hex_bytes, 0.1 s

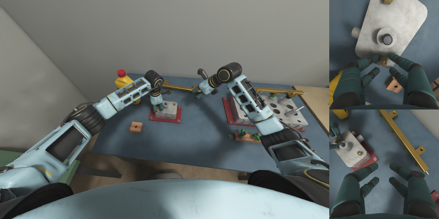R 182 472 434, -32 89 34, 72 0 69, 23, tips 19 -20 131, 19 19 131, -19 19 131, -19 -19 131. L -50 558 389, 0 100 0, 33 0 -94, 20, tips 19 18 131, 19 -19 131, -19 -18 131, -19 20 131. Base. Head -3 56. Camera 648, 0 83 56, 100 0 0

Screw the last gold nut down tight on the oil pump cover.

800800800800800800CB28008008008008008008008008008008008007A8814803800800800D31800800800800800800800800800800800800800800800800800
